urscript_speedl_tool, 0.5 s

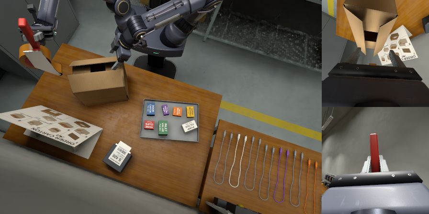R -425 565 444, 26 -63 -73, -96 -16 -21, 22. L -180 768 501, -56 82 -12, 21 0 -98, 84. Base. Camera 1937, 6 94 33, 100 -6 0

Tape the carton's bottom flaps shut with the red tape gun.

speedl(in_tool([0.000, 0.000, 0.000, 0.00, 0.00, 0.00]), a=5) # right
rq_move(255) # right
speedl(in_tool([0.000, 0.000, 0.000, 0.00, 0.00, 0.00]), a=5) # left
rq_move(60) # left
set_base([-0.018, -0.014, -0.110])
